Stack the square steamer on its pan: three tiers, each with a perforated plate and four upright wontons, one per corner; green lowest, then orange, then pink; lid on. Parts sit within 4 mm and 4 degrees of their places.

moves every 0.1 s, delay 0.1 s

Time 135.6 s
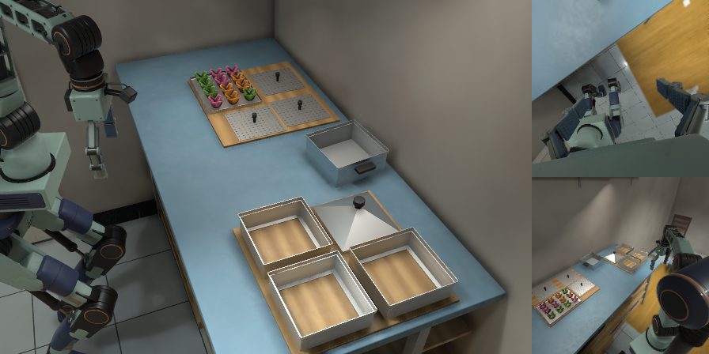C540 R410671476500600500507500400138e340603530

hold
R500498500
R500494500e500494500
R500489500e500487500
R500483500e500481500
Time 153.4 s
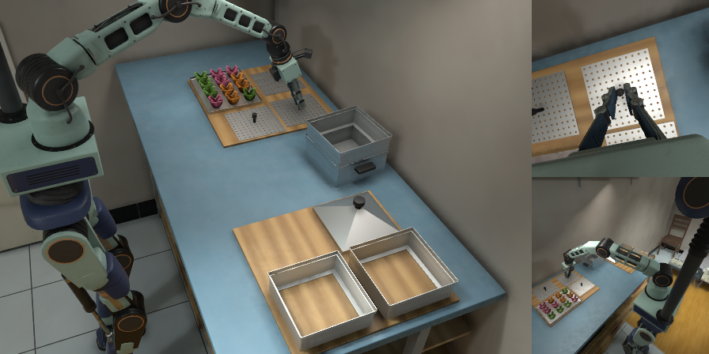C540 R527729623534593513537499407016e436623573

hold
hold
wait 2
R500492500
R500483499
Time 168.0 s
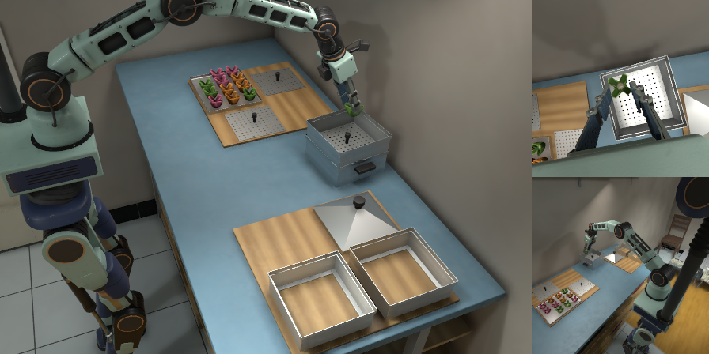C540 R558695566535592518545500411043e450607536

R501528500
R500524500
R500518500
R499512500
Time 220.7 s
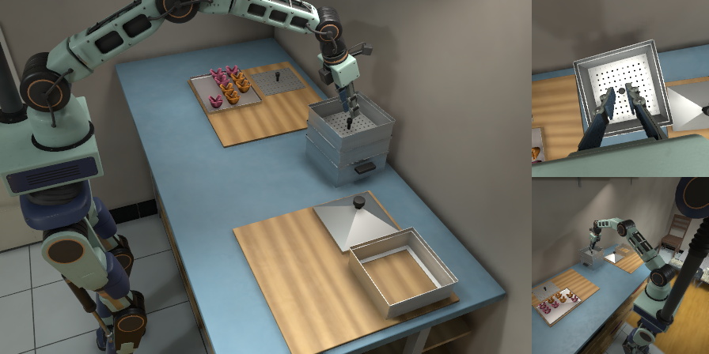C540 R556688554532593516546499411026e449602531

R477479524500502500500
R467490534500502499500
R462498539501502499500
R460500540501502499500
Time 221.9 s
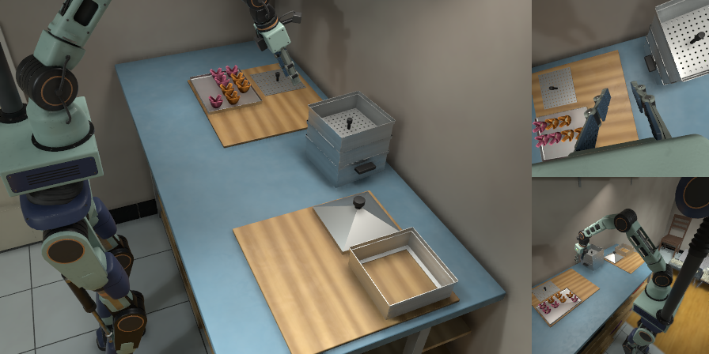C540 R515688597538591515537499407048e418580555

R463521537500502500500
R463521536500502499500
R464520536500502499500
R464520536500503499500
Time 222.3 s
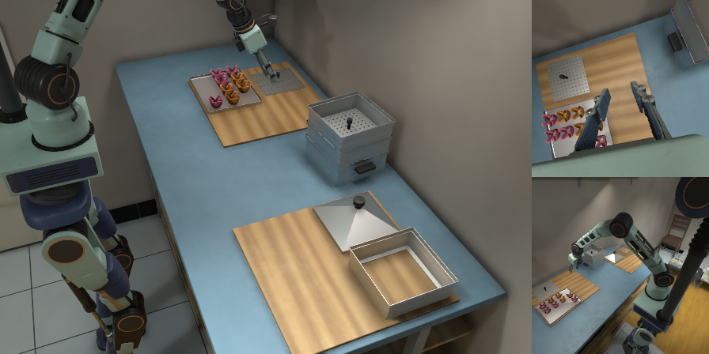C540 R499697613539591514535499406048e409582566

R464520536501503499500
R464520536501502499500
R465520535500502499500
R465520536500502499500
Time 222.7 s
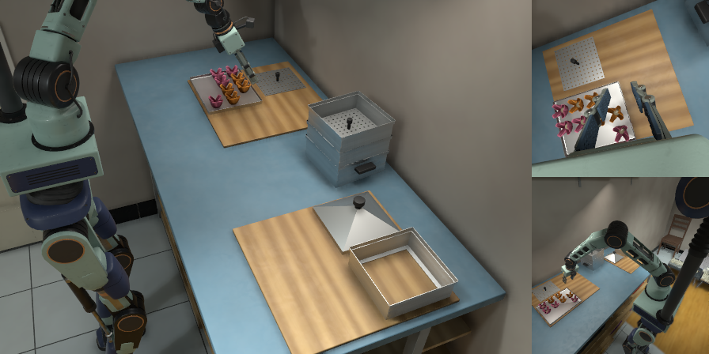C540 R484705629542590513531500405048e398588578

R466521535501502499500
R469522531501502499500
R480520520
R489517511
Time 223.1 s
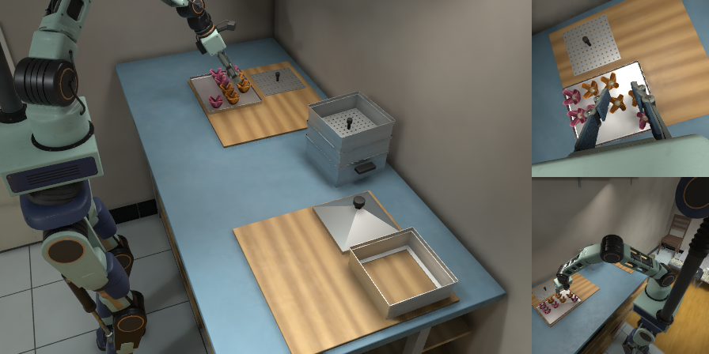C540 R470714644543589512528500404048e387598589

R497509503
hold
R500500500
R500500500
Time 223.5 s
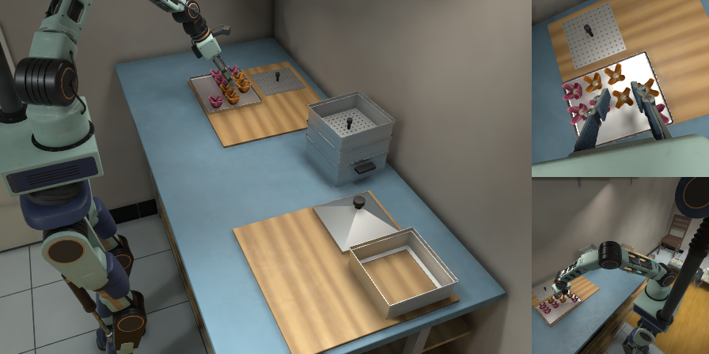C540 R467719647544589512527500404048e385601592

hold
hold
R500503500500501499500
R500508501
R500510501
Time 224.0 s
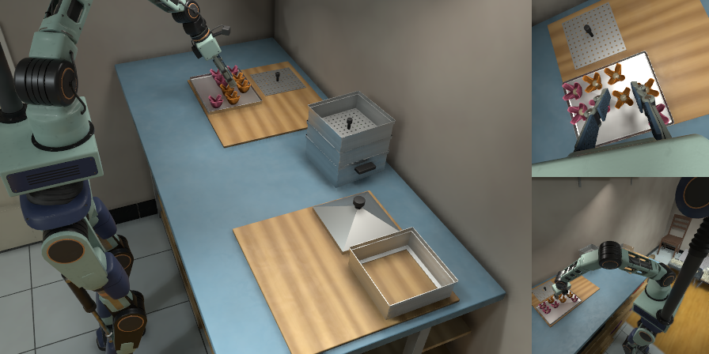C540 R467719647544589512527500404048e385602592

R500510500
R500508500
R500505500
hold
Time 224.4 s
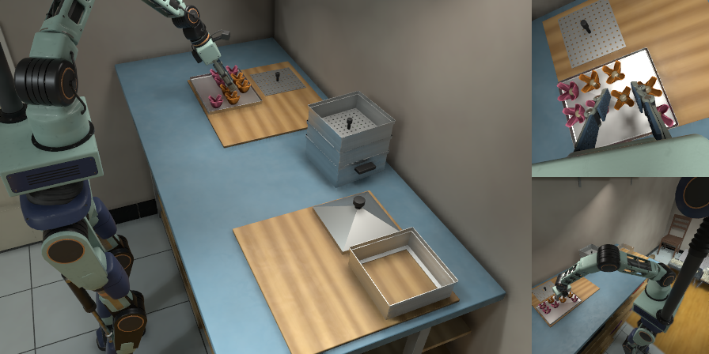C540 R467723647544589512527499404048e385605593

hold
R500500500500500500493
hold
hold
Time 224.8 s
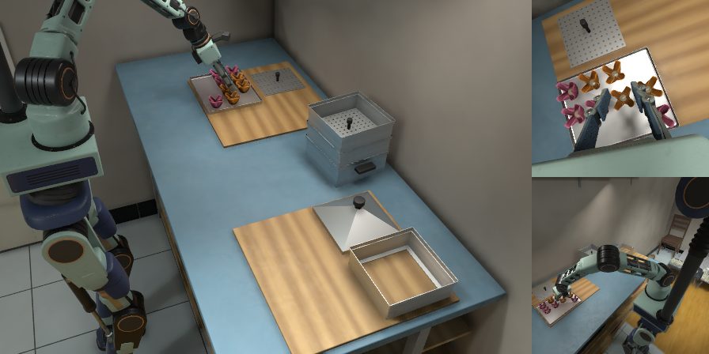C540 R467724647544589512527500404045e385605593

hold
hold
R500500500500500500497
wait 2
R500493500
R501484499
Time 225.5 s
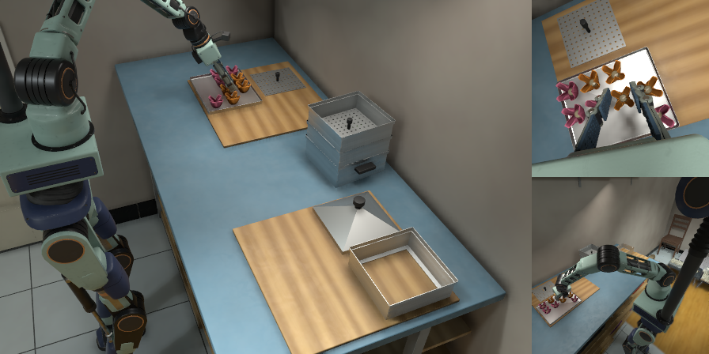C540 R467724647544589512527500404043e385605594

R505470496
R510462492e500477486
R521464484500499500500e509477483
R532472475500498500500e520479481
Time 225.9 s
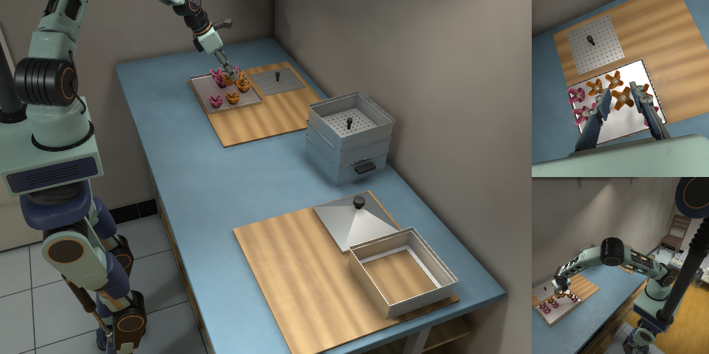C540 R470710645544589512527500404043e385598589

R539478471500498500500
R539481470500498500500
R538483470500498500500
R540483470500497500500
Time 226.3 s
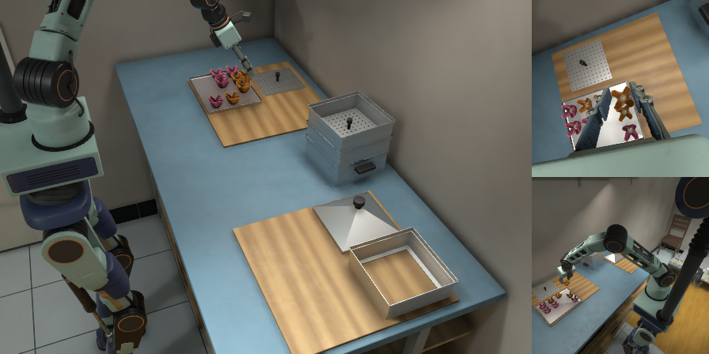C540 R486701632544589514530500405043e395589581

R540483470
R539482469500498500500
R539482469500497500500
R539482470
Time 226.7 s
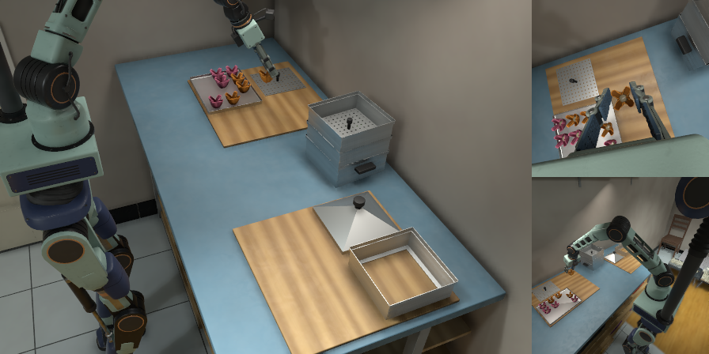C540 R504693618543589515534500406043e407585570

R539483470500498500500
R539482470500498500500
R540482469500498500500
R539483470500497500500
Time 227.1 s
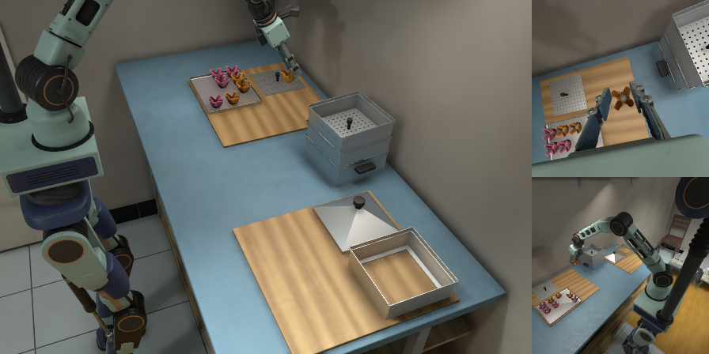C540 R521686604542589516537500407043e418584560

R540483469
R540482468500498499500
R539483469500498499500
R540484469501498500500
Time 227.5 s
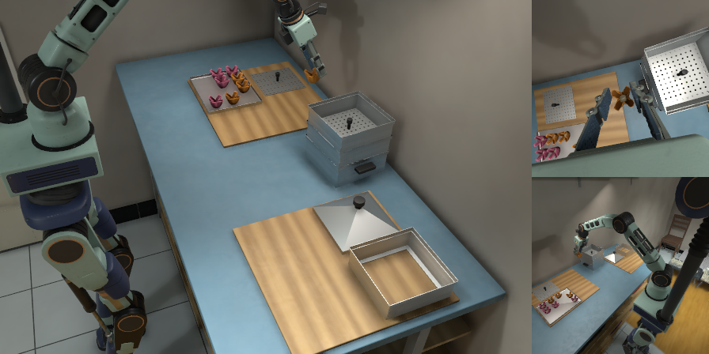C540 R537678590542589518540499408043e428586551

R541489468501497500500
R541495468500497499500
R540501469500498499500
R536508473500498499500
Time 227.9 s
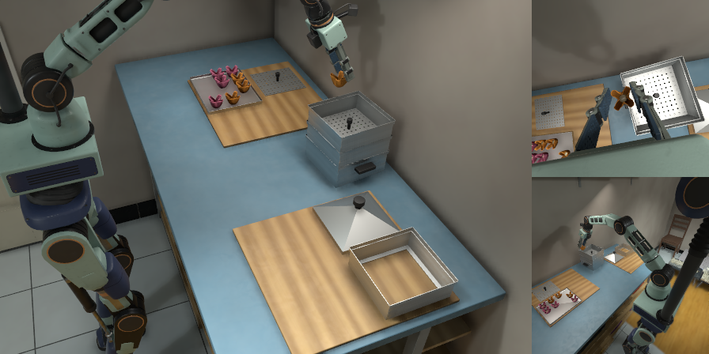C540 R555674576541589519544500410043e440595542

R525512481
R514513490
R505506498
R501502499
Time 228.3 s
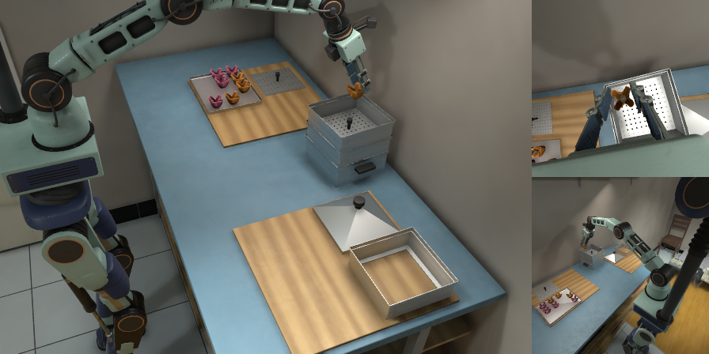C540 R564679569541589520545500411043e450607537

R500500500500500500500
hold
R500500500
hold
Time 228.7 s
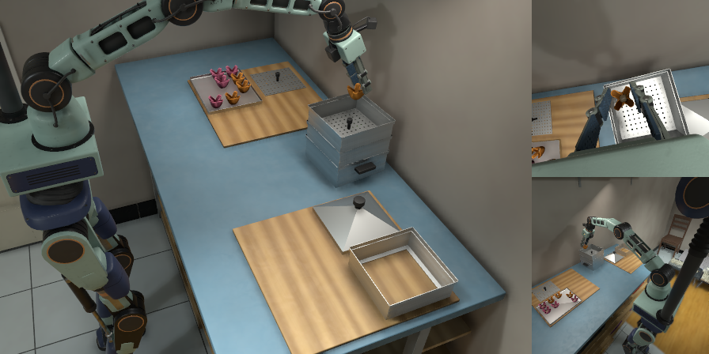C540 R564679569541589520545500411043e450607537

hold
hold
R500511500500501501500
R500522499500502502500
R501529500
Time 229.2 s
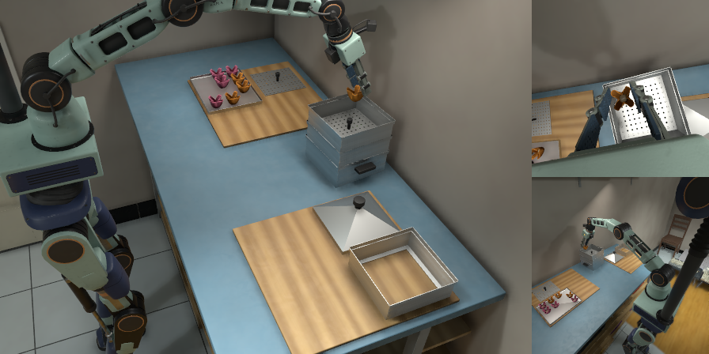C540 R564682569540590520544500410043e450608537

R501528500
R500523500
R499518500
R500512500
